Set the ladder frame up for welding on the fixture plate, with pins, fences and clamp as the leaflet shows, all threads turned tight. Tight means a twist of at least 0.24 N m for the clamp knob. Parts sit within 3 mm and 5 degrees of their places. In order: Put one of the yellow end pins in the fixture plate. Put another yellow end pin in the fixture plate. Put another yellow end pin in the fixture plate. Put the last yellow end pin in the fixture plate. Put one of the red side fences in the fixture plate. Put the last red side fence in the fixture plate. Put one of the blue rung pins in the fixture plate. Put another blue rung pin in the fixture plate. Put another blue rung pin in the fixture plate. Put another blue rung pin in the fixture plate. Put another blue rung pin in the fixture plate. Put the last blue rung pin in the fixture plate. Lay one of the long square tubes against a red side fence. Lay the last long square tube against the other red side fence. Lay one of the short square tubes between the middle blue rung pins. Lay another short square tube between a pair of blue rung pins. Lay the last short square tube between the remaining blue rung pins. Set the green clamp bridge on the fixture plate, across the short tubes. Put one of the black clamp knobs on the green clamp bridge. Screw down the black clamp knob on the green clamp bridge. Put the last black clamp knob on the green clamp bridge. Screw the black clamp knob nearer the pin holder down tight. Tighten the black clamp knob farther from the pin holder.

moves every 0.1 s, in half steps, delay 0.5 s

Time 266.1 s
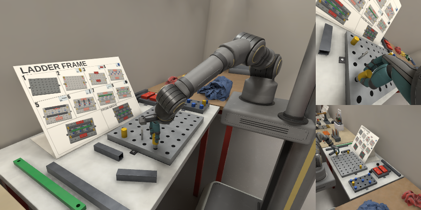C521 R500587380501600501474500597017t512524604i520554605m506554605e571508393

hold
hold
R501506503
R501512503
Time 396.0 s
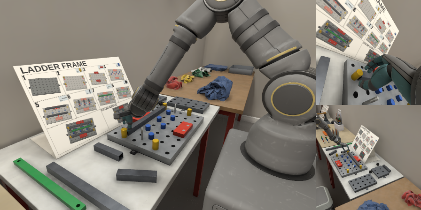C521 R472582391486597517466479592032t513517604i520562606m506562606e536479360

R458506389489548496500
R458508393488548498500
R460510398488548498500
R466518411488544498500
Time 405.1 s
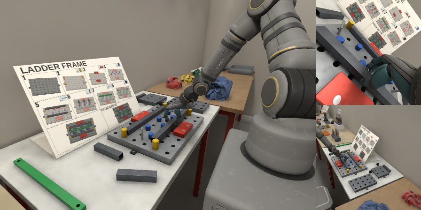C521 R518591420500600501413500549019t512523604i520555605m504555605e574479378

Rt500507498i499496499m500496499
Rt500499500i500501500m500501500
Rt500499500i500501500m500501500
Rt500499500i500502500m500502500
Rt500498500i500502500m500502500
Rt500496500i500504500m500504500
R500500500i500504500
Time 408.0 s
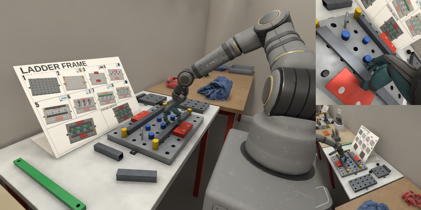C521 R521591418531594483418535546031t512517604i520562605m505561606e586493387

Ri499494500
R503498499i499494499m501494499
R499490502m501493499
R497474503i499493498m501493498
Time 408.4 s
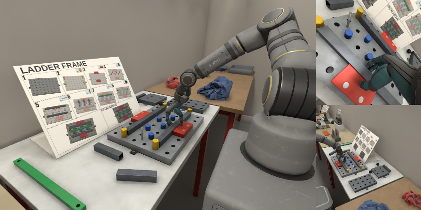C521 R523591417531594483418535546034t512517604i520564606m504564606e588492386

R497446503m500493498
R497420501t500498500i500497499m500496498e523478477
R498402499i501500500m500499499e537484475
R500402500i501504501m501504501e536488477
R499422502m501505501e528492482
R499446502t501500501i500503501e517496489
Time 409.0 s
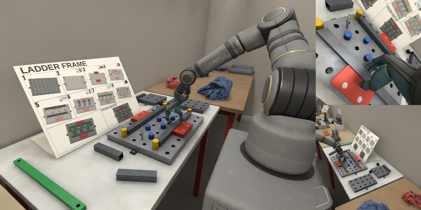C521 R522589417531594483418535546031t512517604i519561605m505561605e588492386

Re508500496
R497488501
hold
hold
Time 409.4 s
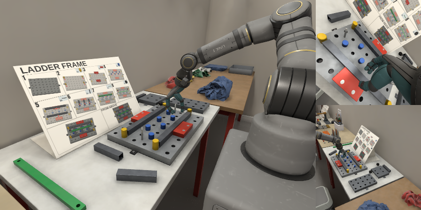C521 R522573417531594483418535546032t512516604i520560605m505560604e593488382

R500500500
B500499500
B503494500
B506485500
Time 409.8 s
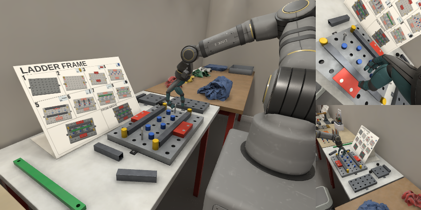C521 R522568417531594483418535546034t513516605i520562605m506562605e595488380

B510475500
B514465500
B518457500
B521450500
B524443500
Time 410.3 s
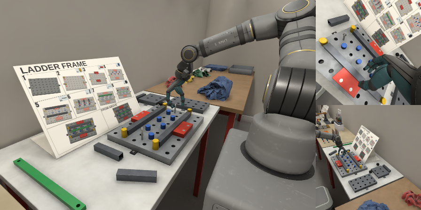C521 R523568418531594483418535546034t513516605i520563605m506562605e595488381

B526438500
B527435499
B527433499
B528432500
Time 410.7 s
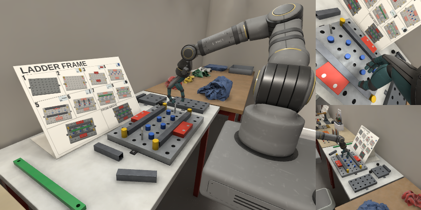C521 R525568434531594483418535546034t513516605i520563605m506562605e597488395

B528434500
B527437500
B524441500
B522447500
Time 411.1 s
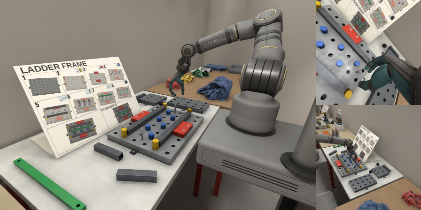C521 R528568462531594483419535546034t513516605i520563605m506562605e600488421

B519454500
B516462500
B512471500
B508481500
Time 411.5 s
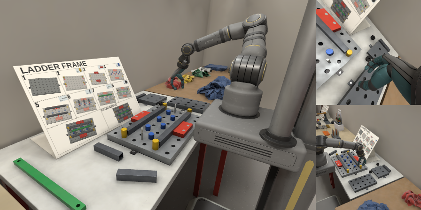C521 R532568490531594483419535546034t513516605i520563605m506562605e604488450

B504490500
hold
hold
hold
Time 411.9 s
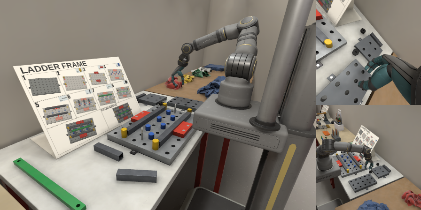C521 R534568510531593483419535546034t513516605i520563605m506562605e607488471

hold
R488504504501500503500
R473508509
R444516518504500508500
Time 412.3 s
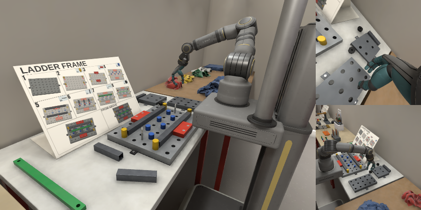C521 R535568514531594483419535546034t513516605i520563605m506562605e607488477

R418524527507500511500
R396532534508500514500
R381536540509500516500
R374538541511502517500
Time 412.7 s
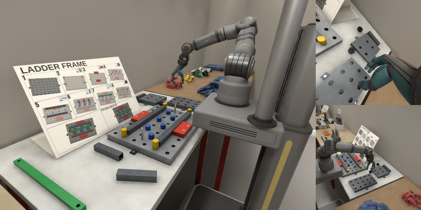C521 R534568514530594483418535546034t513516605i520563605m506562605e607488477

R372540543512502519500
R370540542512502519500
R370540542512500519500
R370540542513500517500
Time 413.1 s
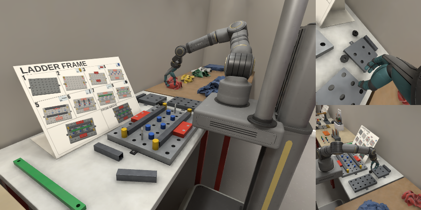C521 R520572519525596486417529547034t513516605i520562605m506562605e600492482

R374540541513500517500
R384544539511500517500
R401548532511502517500
R432548522508502514500
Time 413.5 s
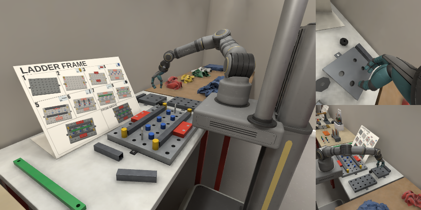C521 R498579526515599491415517549034t513516605i520562605m506562605e584501489

R464540512
R486524508504500506500
R497512503
hold
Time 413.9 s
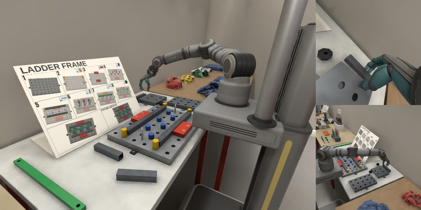C521 R476587533505600497413506550034t513516605i520562605m506563605e567514490

hold
hold
R500510500
R500522500
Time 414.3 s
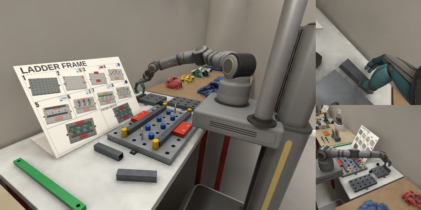C521 R470593535500600500414501550034t513516605i520562605m506562605e559523489

R500534500
R500534500
R500524500
hold
hold
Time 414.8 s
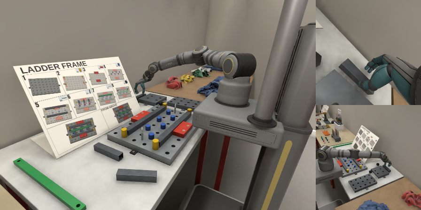C521 R469594535500600500414500550034t513516605i520562605m506562605e559523489

Rt500504500i500497500m500498501
Rt500506500i500495500m500496501
Ri500494500m500495500
Rt500505500i500494500m500494500
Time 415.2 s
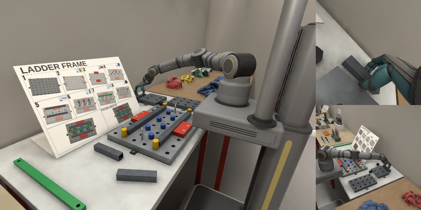C521 R469599535500600500414500550033t513517605i520562605m506562605e558526488

Rt500499500i500494500m500494500
Rt500501500i500498500m500499500
Rt501510497i499495498m500497498
Rt502521493i499493497m499494496
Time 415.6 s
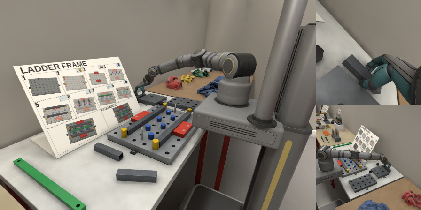C521 R469600535500600500414500550028t513520605i520560606m506561606e558527488

R500496500t503527490i498489496m499490495
R500486500t502524491
R501470498i499487496m500489496
R505442493500504500500i499487496
